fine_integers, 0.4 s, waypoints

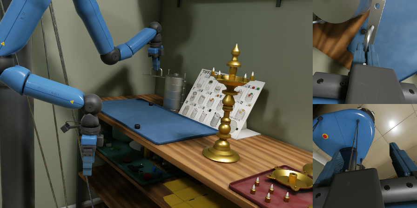R 190 -216 815, 0 0 -100, 0 -100 0, 94. L 488 525 1086, 14 15 -98, -56 -80 -21, 8. Base. Camera 281 -1242 1308, 12 96 -24, 99 -11 8
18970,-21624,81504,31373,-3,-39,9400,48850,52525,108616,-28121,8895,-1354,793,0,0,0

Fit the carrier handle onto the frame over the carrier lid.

18970,-21647,81498,31373,-3,-40,9400,56660,57470,112763,-25635,14891,-1564,0,8,-4,-1
